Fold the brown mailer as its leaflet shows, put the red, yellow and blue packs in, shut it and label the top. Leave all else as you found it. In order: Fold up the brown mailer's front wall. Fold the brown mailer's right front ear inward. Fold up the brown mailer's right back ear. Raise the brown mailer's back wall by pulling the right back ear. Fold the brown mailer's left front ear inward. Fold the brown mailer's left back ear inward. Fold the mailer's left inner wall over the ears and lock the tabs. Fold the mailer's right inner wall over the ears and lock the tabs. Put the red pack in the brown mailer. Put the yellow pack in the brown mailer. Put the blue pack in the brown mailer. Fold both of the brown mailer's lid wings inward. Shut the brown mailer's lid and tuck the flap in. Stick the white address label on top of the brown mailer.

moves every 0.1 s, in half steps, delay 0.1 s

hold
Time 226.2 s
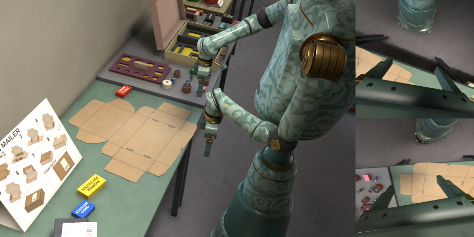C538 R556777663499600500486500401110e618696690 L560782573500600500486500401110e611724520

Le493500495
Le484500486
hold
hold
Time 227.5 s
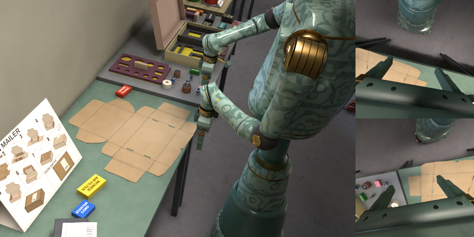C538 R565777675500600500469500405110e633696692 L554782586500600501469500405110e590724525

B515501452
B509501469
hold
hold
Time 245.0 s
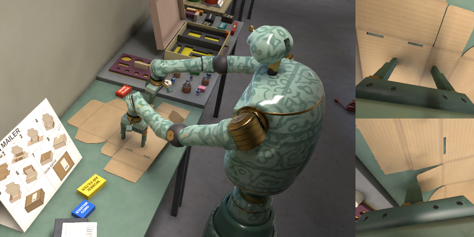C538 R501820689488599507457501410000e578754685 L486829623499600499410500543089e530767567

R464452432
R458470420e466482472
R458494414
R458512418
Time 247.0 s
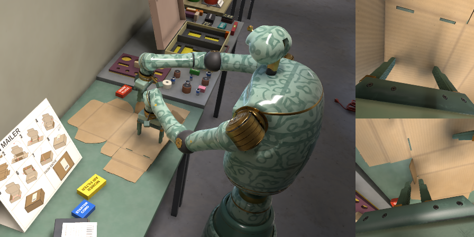C538 R489808675488599506457500410022e568747676 L506828631500600500410500543097e541776568

hold
hold
hold
R502500500 L502500500
R504500500
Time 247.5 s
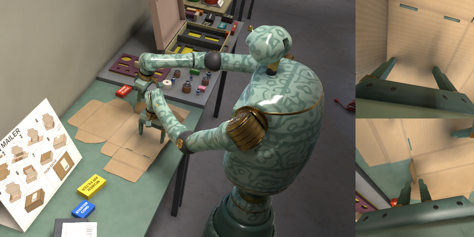C538 R489808675488599506457500410022e568747675 L506828631500600500410500543097e541776568

R504498498 L504500500
R504498498
L502500500
hold
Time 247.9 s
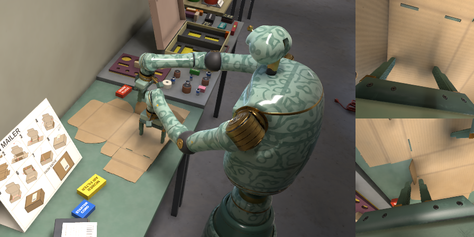C538 R490808675488599506457500410022e568747676 L507828631500600500410500543097e542777568

hold
R498512504 L500504500
R497526506500498500500 L500508498
R495534507 L500510498
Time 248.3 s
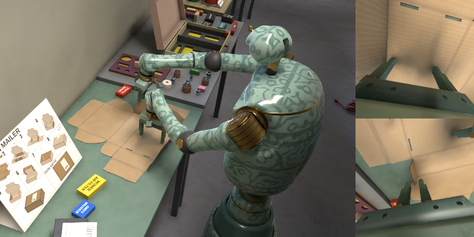C538 R489810676488599506457500410022e568748675 L506829631500600500410500543097e541776568

R495530505500498500492 L502512498
R496518500 L504520498
R495508495500498502494 L503528496
R495502495 L503530496
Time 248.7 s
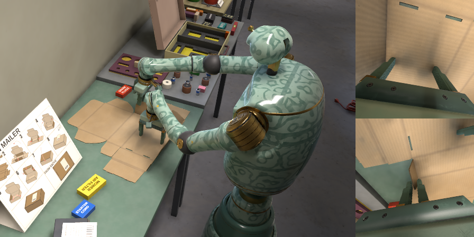C538 R488814676487599506459500409005e567749672 L506829631500600500410500543097e541776568

R498504498500500500497
R496502502
R498502504
hold
R504498500502500498497 L503532496
